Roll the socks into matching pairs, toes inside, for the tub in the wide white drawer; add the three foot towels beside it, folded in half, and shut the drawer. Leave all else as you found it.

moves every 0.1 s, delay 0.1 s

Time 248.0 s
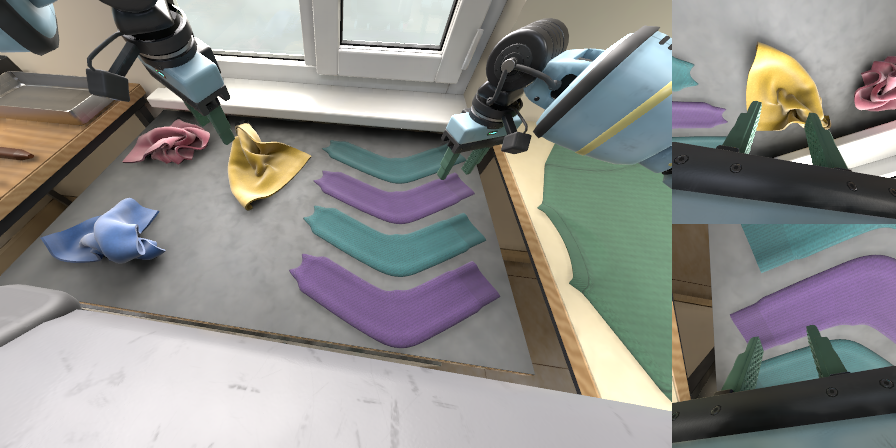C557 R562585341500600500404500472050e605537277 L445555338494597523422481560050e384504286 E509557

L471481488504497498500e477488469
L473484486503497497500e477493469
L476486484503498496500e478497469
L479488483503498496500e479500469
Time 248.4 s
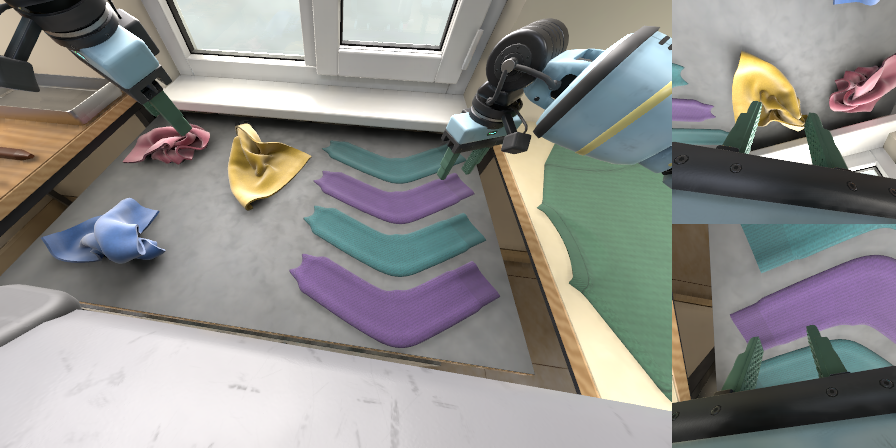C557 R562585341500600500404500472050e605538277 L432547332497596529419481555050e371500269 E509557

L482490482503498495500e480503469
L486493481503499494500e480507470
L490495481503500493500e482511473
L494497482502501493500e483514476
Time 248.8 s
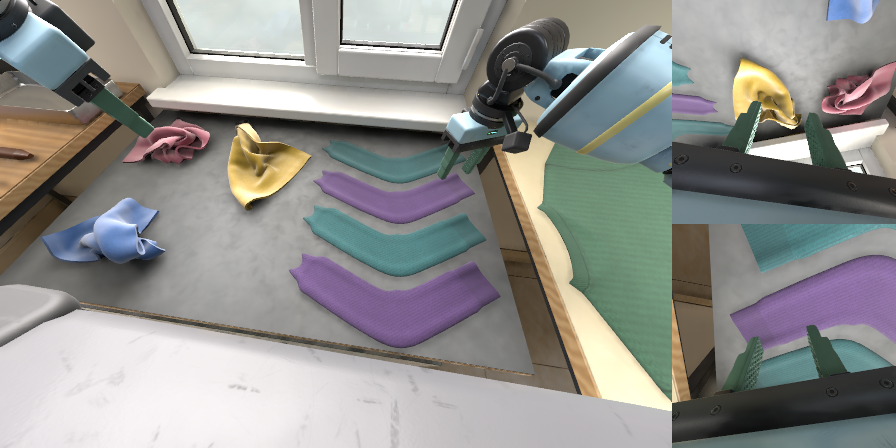C557 R562585341500600500404500472050e605537277 L425543324504594534417485553050e364501259 E509557

L497498482502502493500e485517479
L501499483502503492500e487517481
L504500483502503492500e489517483
L506500484502503492500e491518486
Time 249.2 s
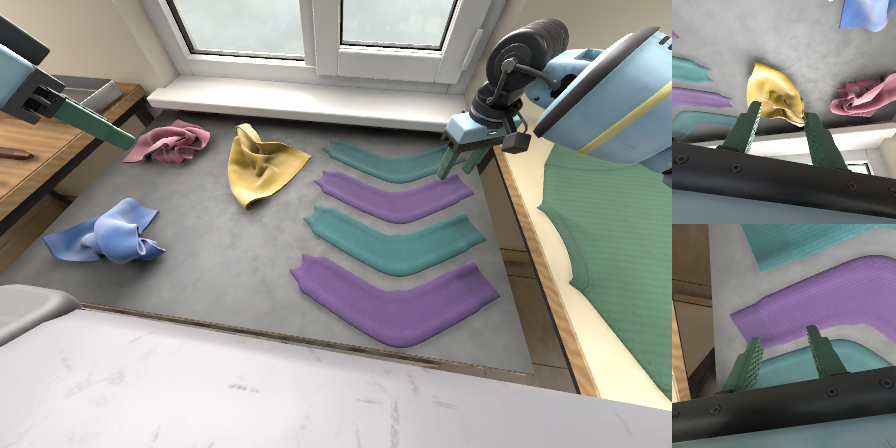C557 R562585341500600500404500472050e605538277 L425543316517591537417493555050e358509249 E509557

L508501486501504493500e492518490
L510501487501505493500e494519494
L511500488502505494500e495517495
L511500489502505494500e497514496
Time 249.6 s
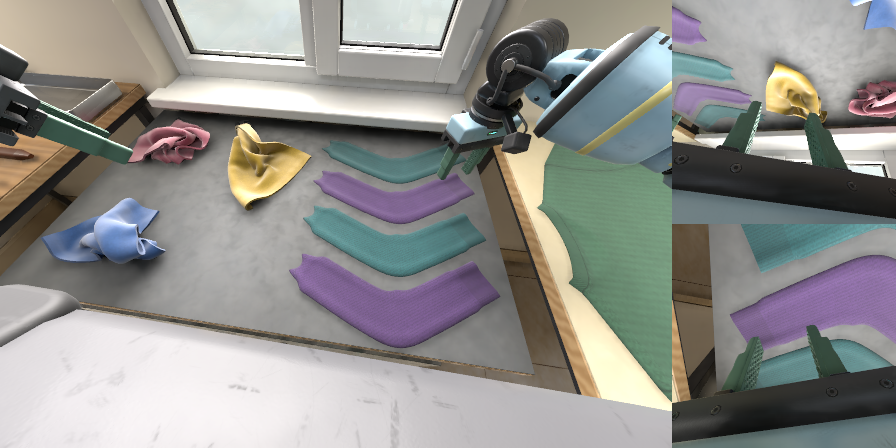C557 R562585341500600500404500472050e605537277 L428543310529588538420500560050e354517245 E509557

L511500490502505495500
L510500491501504495500
L509500492501504496500
L508500494501503497500
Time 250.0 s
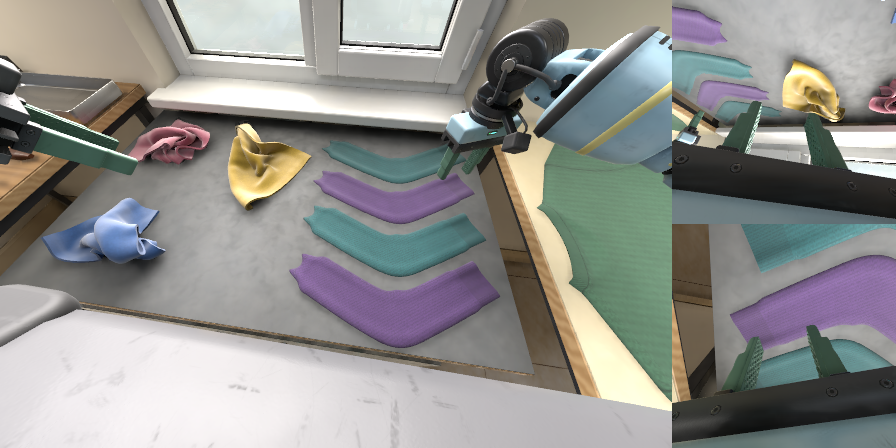C557 R562585341500600500404500472050e605537277 L433543305539584538425505566050e353525244 E509557

L506500495501502498500
L504499496501502499500
L502499498500501499500
L501500500
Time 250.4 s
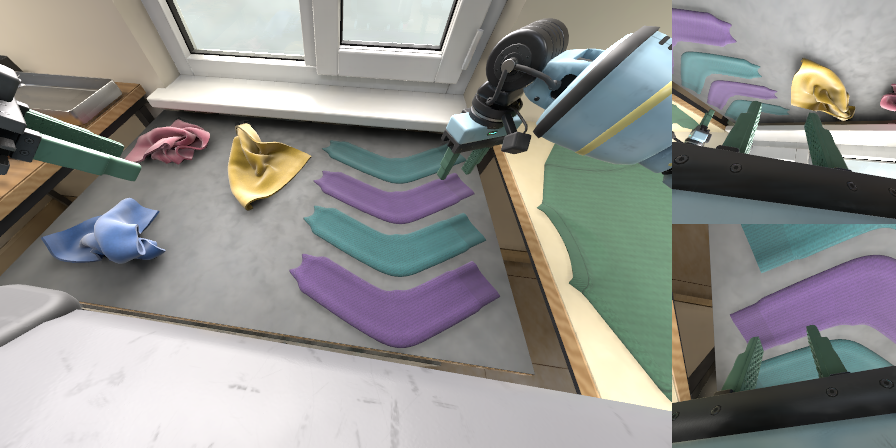C557 R562585341500600500404500472050e605537277 L435543304541583538427505568050e352527244 E509557

hold
hold
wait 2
L499500501500500499500
L498501503499499498500
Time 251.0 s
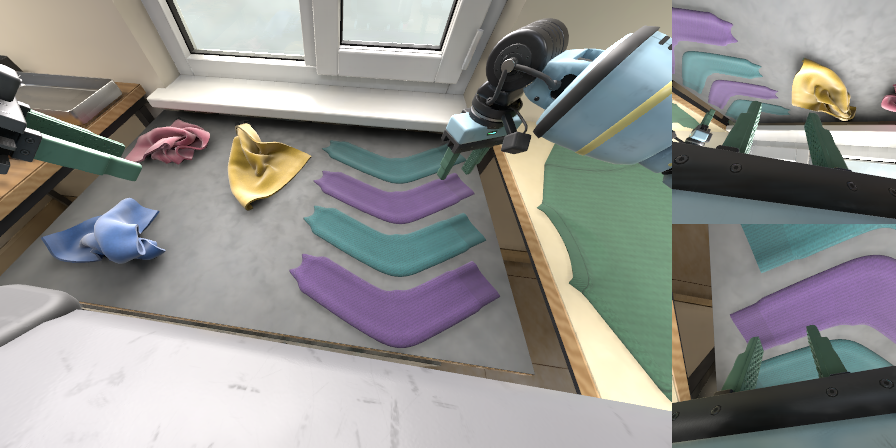C557 R562585341500600500404500472050e605537277 L435543304542583537427506568050e352528244 E509557

L497501506498498497500
L497502508498497496500
L497503510497496495500
Re500500500 L496505513496496493500e501517506
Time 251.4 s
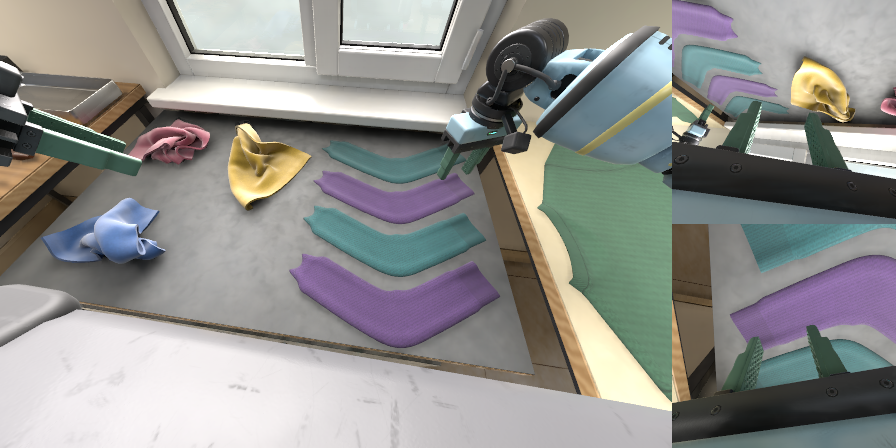C557 R562585341500600500404500472050e605537277 L434543306544582537426511566050e352530245 E509557

L496507514495496492500e502525509
L498508517495496492500e504526513
L500511518493496492500e505524514
L502512519493496491500e508524516
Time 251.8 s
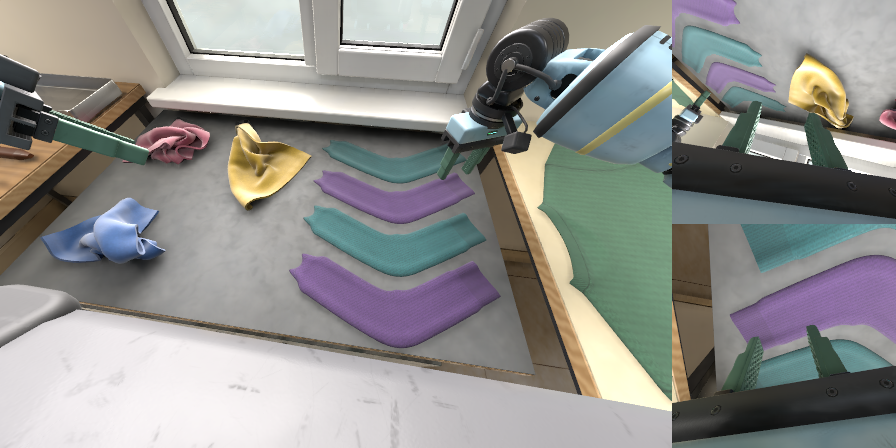C557 R562585341500600500404500472050e605537277 L432546312551579534424524560050e353539248 E509557

L505515519492497492500e508525516
L509517520491498492500
L515518521491498493500
L520520521490499494500e518522528
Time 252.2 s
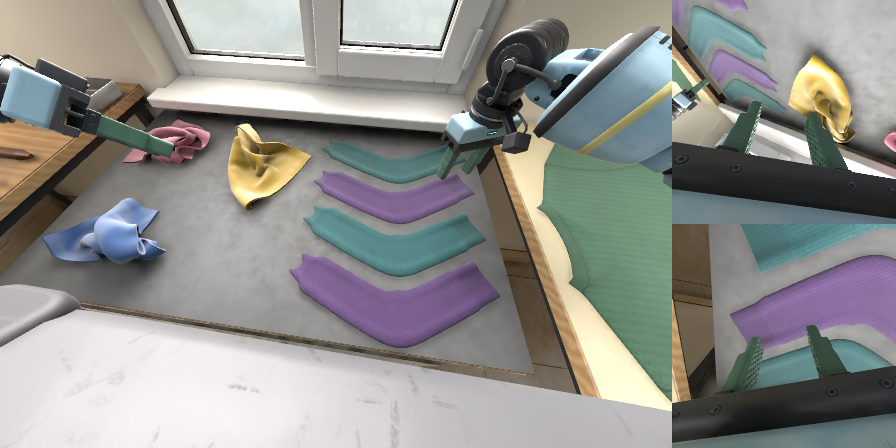C557 R562585341500600500404500472050e605537277 L434552321560575527426541553050e357550256 E509557

L525521520490501495500e520518529
L530522519490503497500e523515532
L535522517490504499500e527510535
L539521515490504501500e530508535
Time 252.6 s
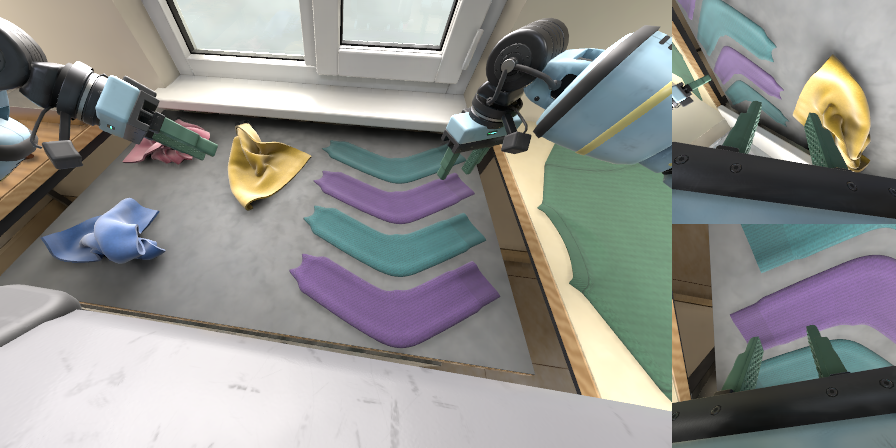C557 R562585341500600500404500472050e605537277 L445561330566574514430554546050e367558270 E509557

L541520513491505503500e532504535
L542520510493506505500e533499534
L542518508494506508500e535494533
L541517506495505510500e535489531
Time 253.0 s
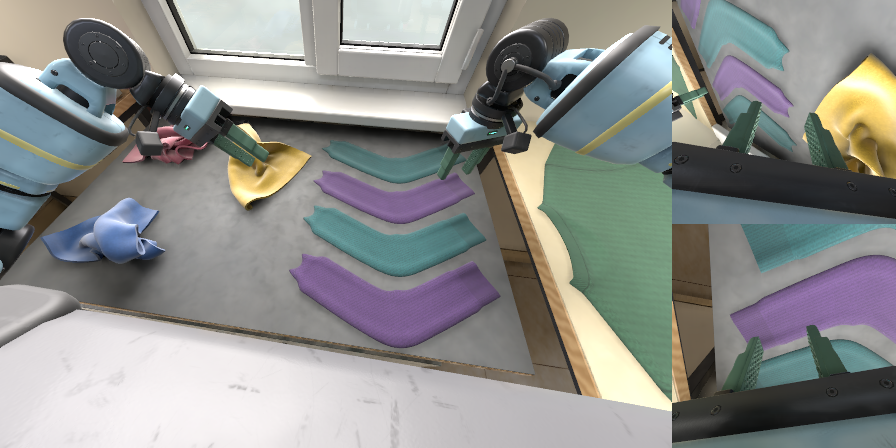C557 R562585341500600500404500472050e605537277 L463571336564577498431558544050e381560285 E509557

L539516505497505511500e536486529
L535514505498505512500e536483526
L530512504499505513500e535480523
L525511504501504514500e534478520
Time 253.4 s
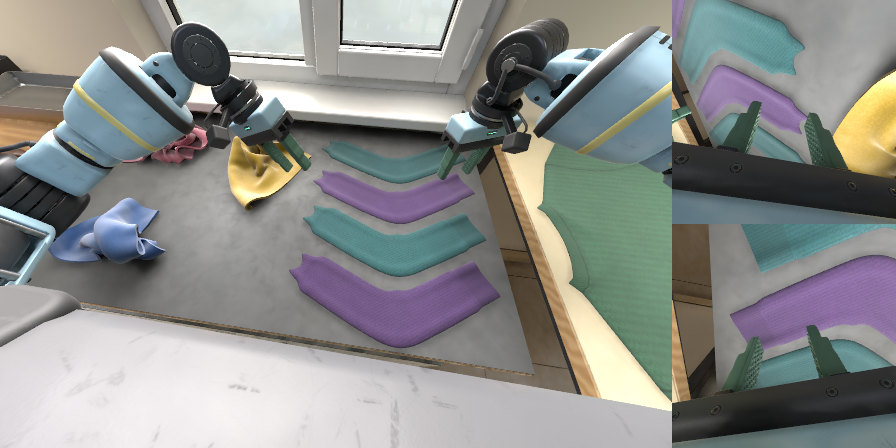C557 R562585341500600500404500472050e605537277 L482578339547587487425547547050e401552301 E509557

L521509506503503515500e533478517
L518507507504503515500e532477514
L514505507504502514500e530478511
L510502507505501513500e526479508
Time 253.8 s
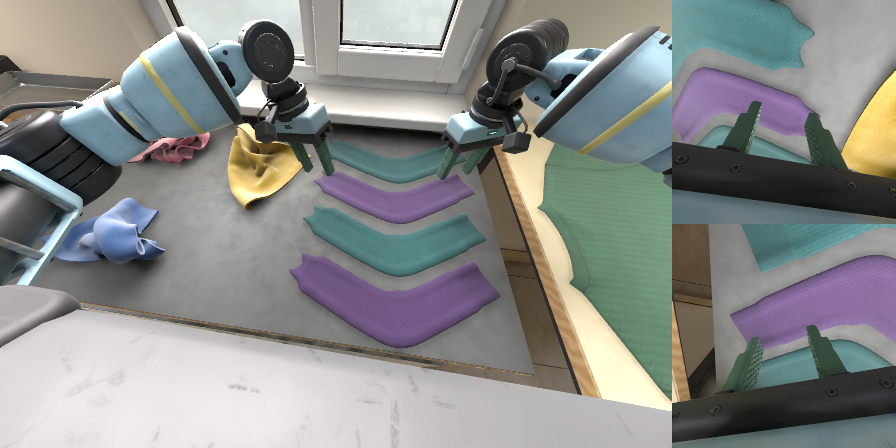C557 R562585341500600500404500472050e605537277 L490582341528595488420530551050e412544306 E509557

L507501508505501512500e524479506
L504500508505500511500e520482504
L503499508505500509500e516485502
L502498507504500507500e515487502
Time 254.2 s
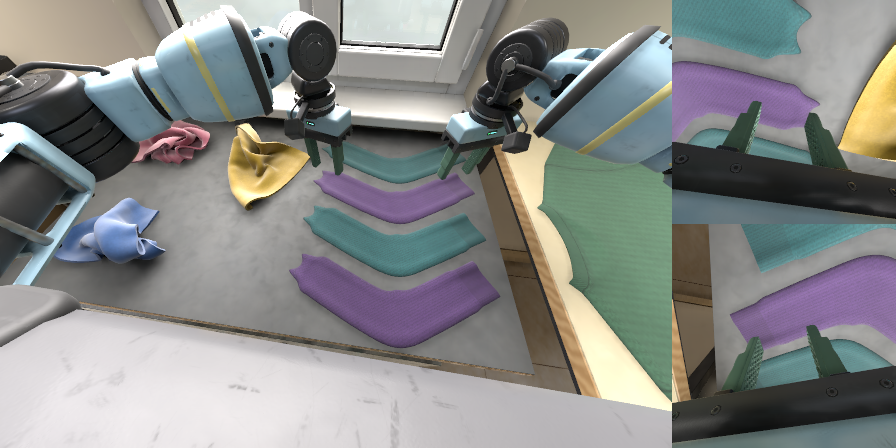C557 R562585341500600500404500472050e605537277 L493583345510599494416511553050e422536309 E509557

L501497506503500506500e512488501
L500499504503500504500
L500499502502500502500
hold
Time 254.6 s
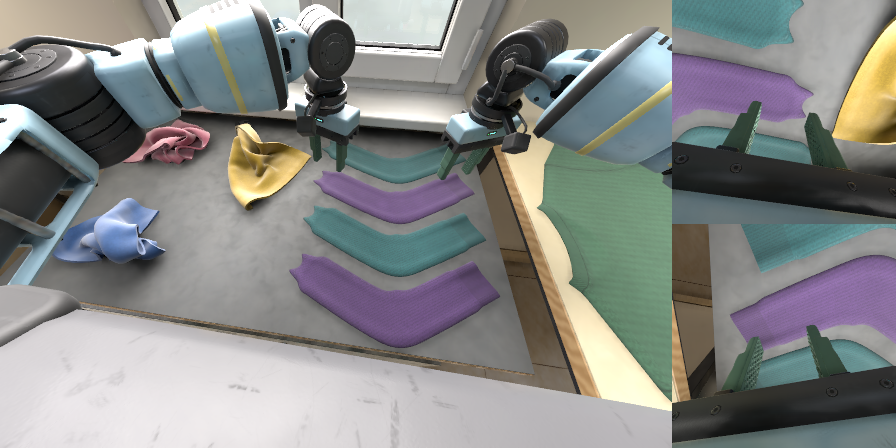C557 R562585341500600500404500472050e605537277 L494582347501600500416501554050e427531309 E509557

hold
hold
R503504501500500500495 L501505500500500500495
R506509502500499500500 L503511501
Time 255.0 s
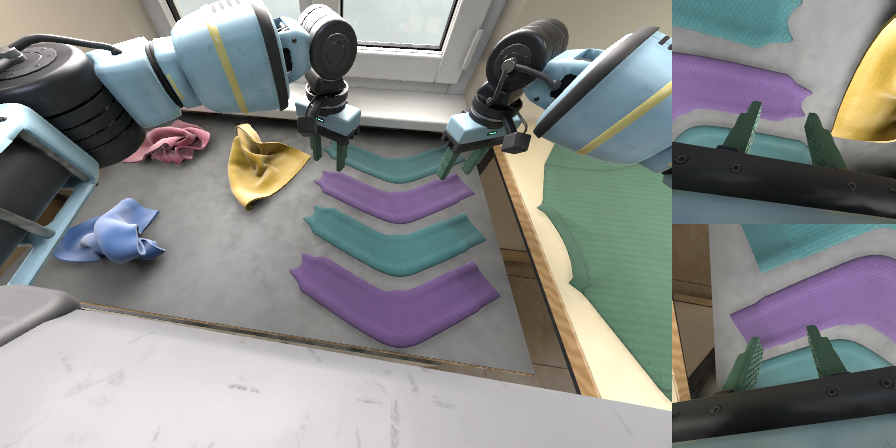C557 R562585341500600500404500472047e605537277 L494582348500600500416500554049e427531309 E509557

R510516504500498500500 L505519502
R513520505500497500500 L505524503
R514522505500496500500 L506527503
R514522505500497499500 L506527502
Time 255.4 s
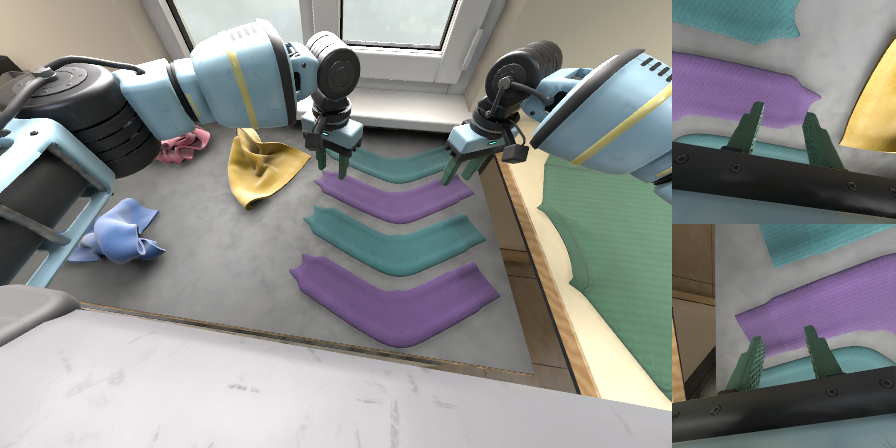C557 R567592342500600500405500468045e606540276 L496591349500600500416500554045e430535309 E509557

R511517504500498499500 L505521501
R507511503500498500500 L503513502
R503505501 L501506501
hold
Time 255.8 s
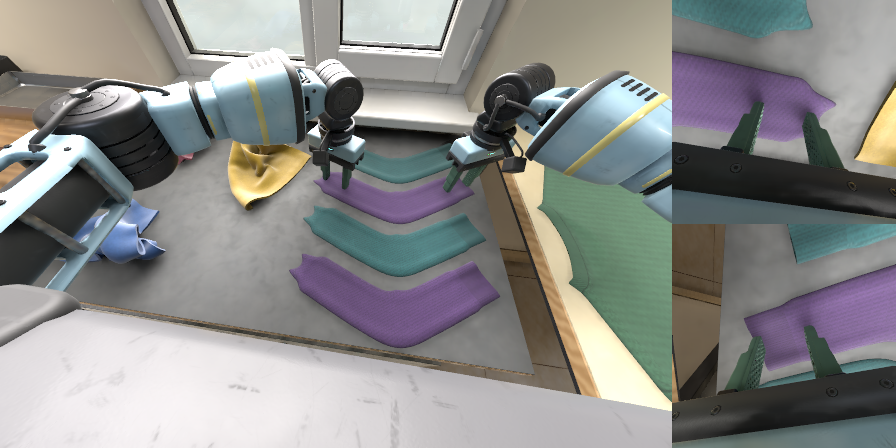C557 R571599344500600500406500465045e606543275 L498599349500600500416500554045e432540309 E509557

hold
L500500500
R500501500 L500501500
R500503500 L500503500
R500504500 L500503500
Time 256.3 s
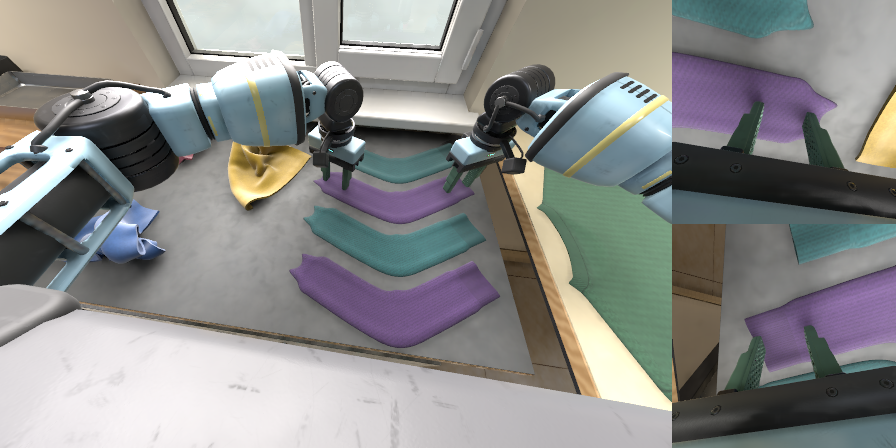C557 R571599344500600500406500465045e606544275 L498600349500600500416500554045e432541309 E509557

R500503500 L500503500
R500503500 L500504500
R500503500
R500504500
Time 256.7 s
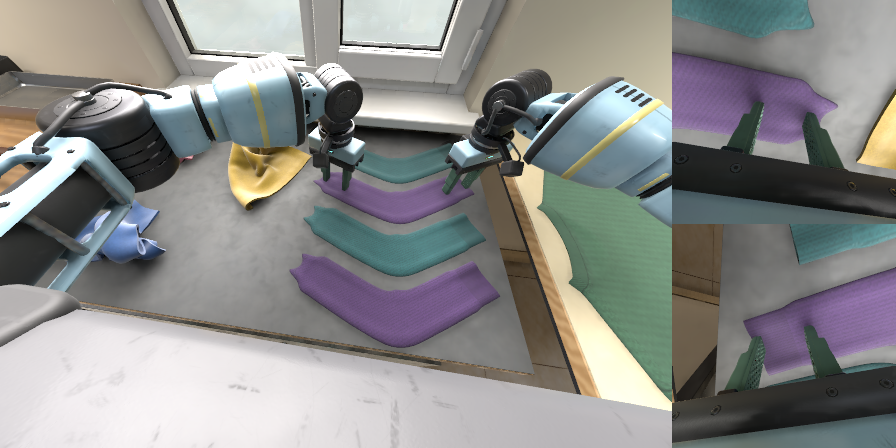C557 R571601344500600500406500465045e606545275 L498600350500600500416500554045e432541309 E509557

R500504501
R500504501
R500504500
hold
hold
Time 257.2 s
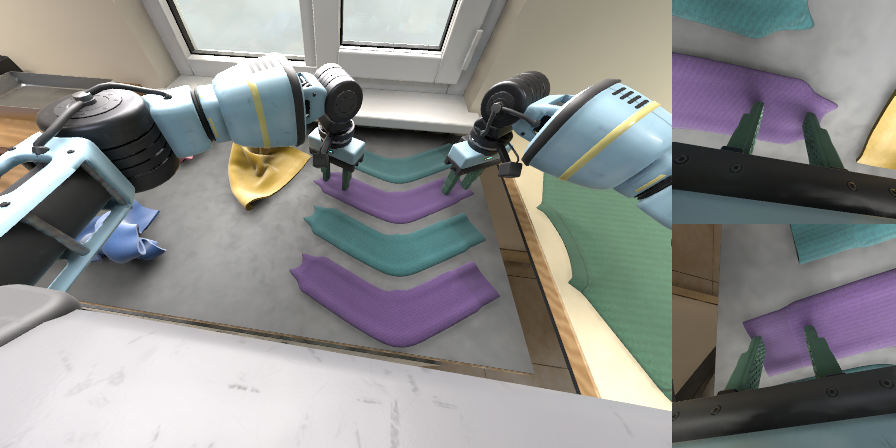C557 R571601344500600500406500465045e606545276 L498600350500600500416500554045e433541310 E509557

R499504500500500500494 L501504499500500501494
R498504499 L502504499
R497504499499500500493 L503504498500500501490
R497504499 L503504498
R497504499500500500494 L503504498500500500493
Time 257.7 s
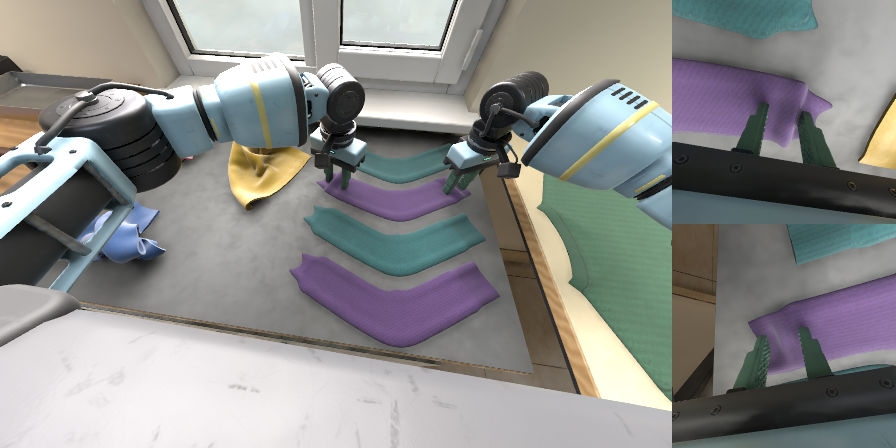C557 R570601344500600500406500465033e606545276 L499600349500600500415500553034e433541310 E509557

R496504498 L503504498
R497504498499500500494 L502504498499500500495
R496504498 L503504498
R497504499499500500494 L503504498500500501494
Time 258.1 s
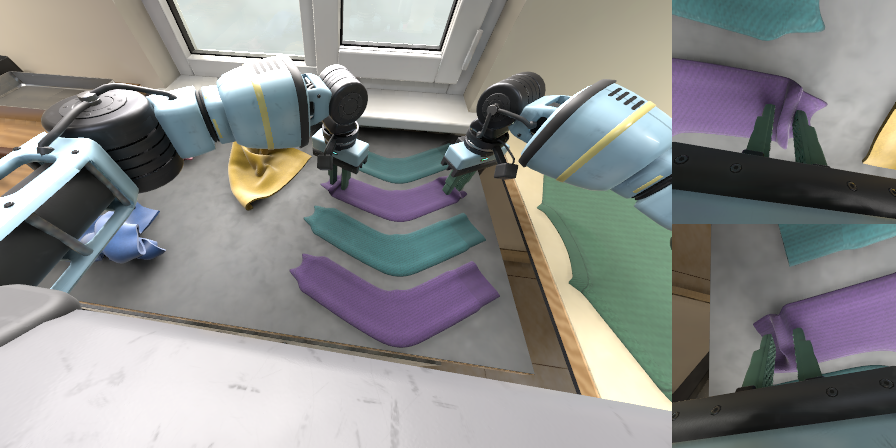C557 R569601344501600500406501465021e606545276 L500600348500600500415500553021e434541310 E509557

R496504498 L503504497
R497504498500500501492 L503504498500500500492
R496504498500500501492 L503504498499500500492
L502504498500500500495
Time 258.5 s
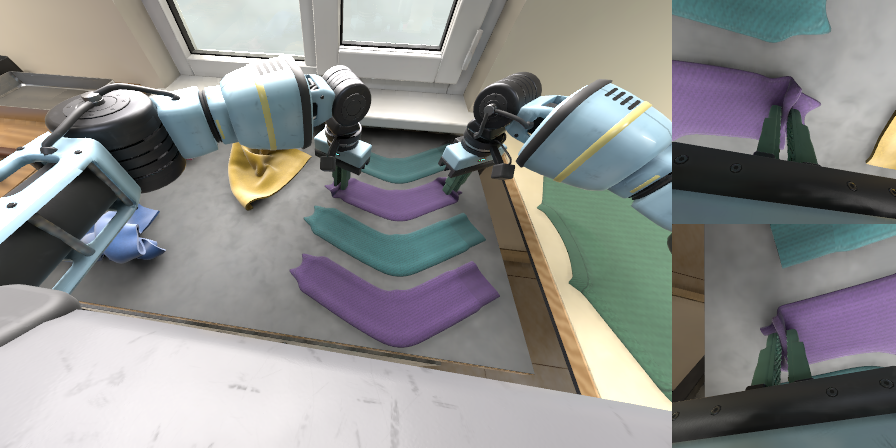C557 R567601343500600500406500465005e606545276 L501600348500600500415500553005e435541310 E509557

R498504499499500500495
hold
hold
R500504500
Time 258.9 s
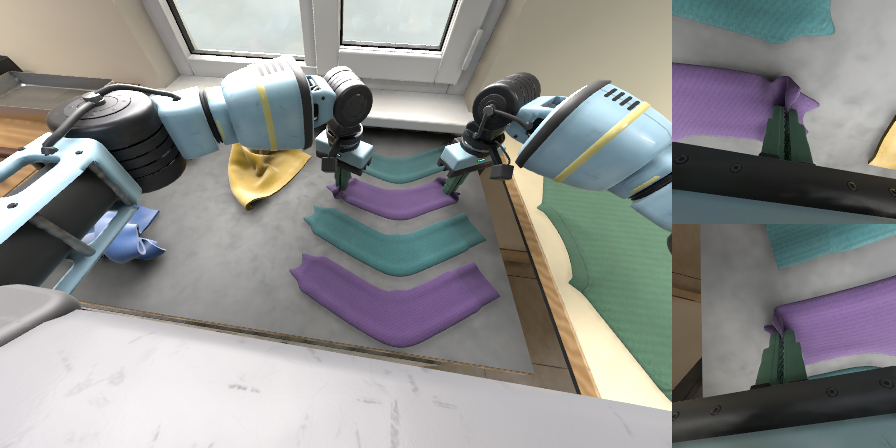C557 R567601343500600500406500465003e606545276 L502600347500600501415500553003e435541310 E509557

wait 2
R500498500 L500498500
R500491500 L500492500
R500481500 L500483501
R500473500 L500476500
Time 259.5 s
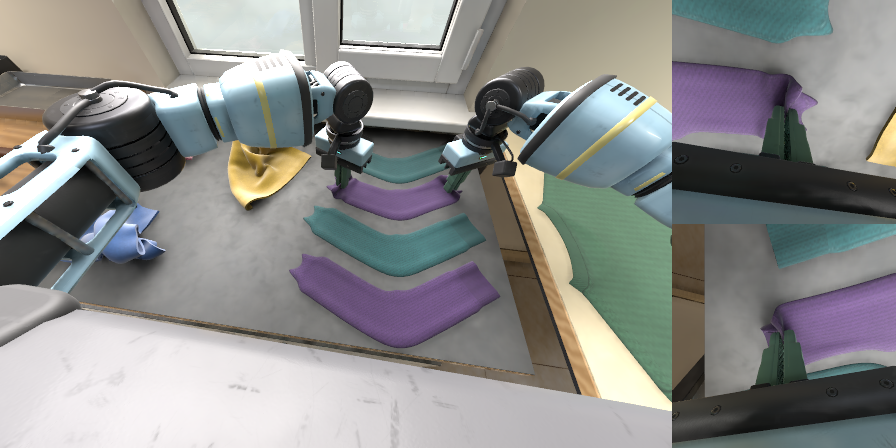C557 R567599342500600499406500465003e606544276 L502598347500600500415500553003e435540309 E509557

R500470500 L500472500
R500470500 L500471500
R499469498 L500471499
R499469495 L500472496499500501500e499483499
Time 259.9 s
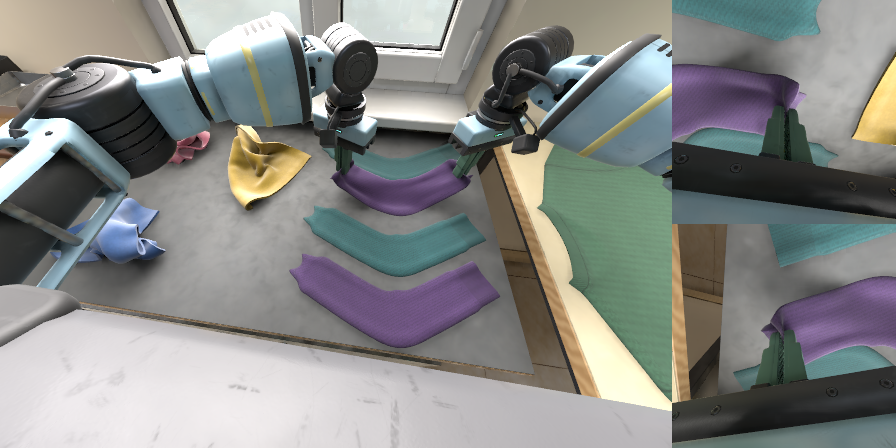C557 R567585342500600500406500465003e606539276 L502585347500600500416500554003e434535310 E509557

R499470488 L499470489
R497471481 L498470481
R496474475 L496473475
R496479472 L495479472
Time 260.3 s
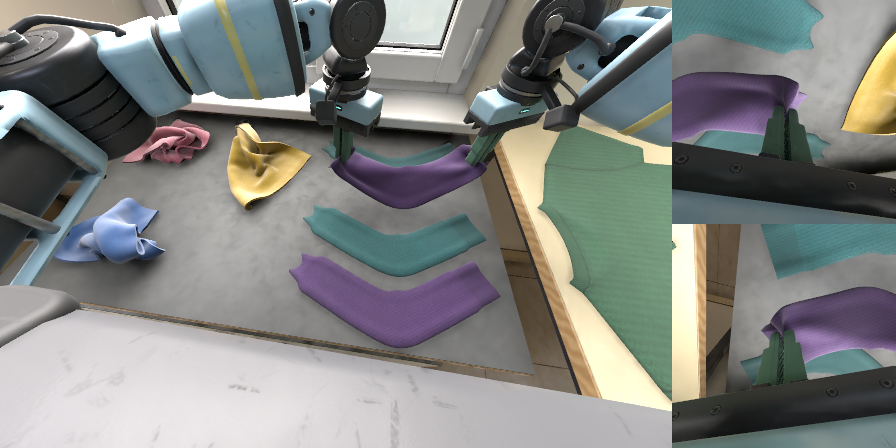C557 R566572336500600500406500465003e608533274 L501572341500600500416500554003e433528309 E509557

R496486472 L496486472
R496493472 L496492472e487493498
R496497472 L496496472
R495497470e513493487 L496497471
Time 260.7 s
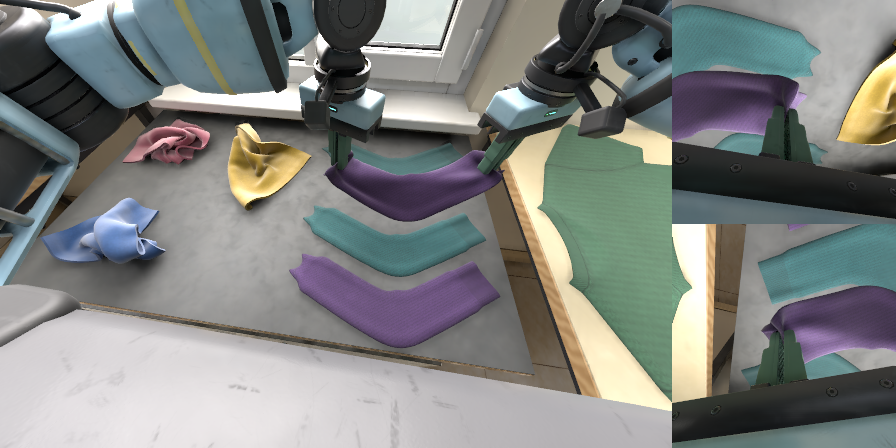C557 R564567322500600500406500465003e616531268 L499566327500600500416499554003e426524309 E509557

R495498468e514489485 L495498469
R495499468e513490485 L495498467
R495499469e512498487 L495499468
R496499471e510501489 L496499472
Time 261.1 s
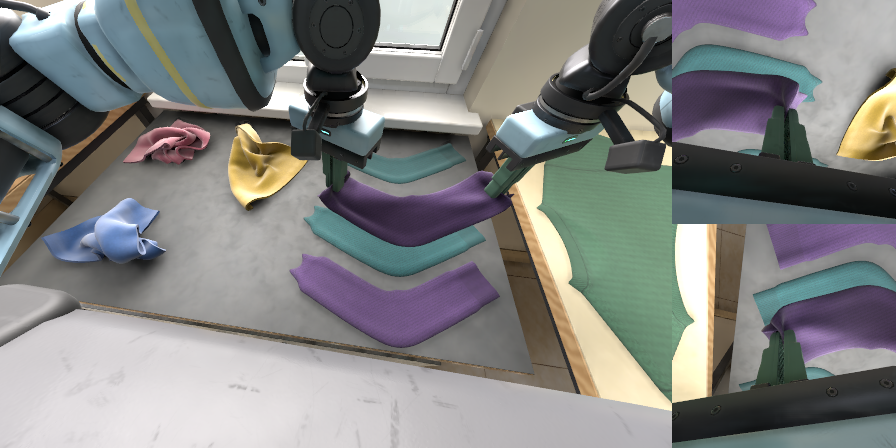C557 R562566310501600500406501465003e620528263 L497566314499600500416499554003e423524308 E509557

R497500477e506499492 L497500477499499500500
R497499484 L498499483
R498501491 L498501491
L499501498
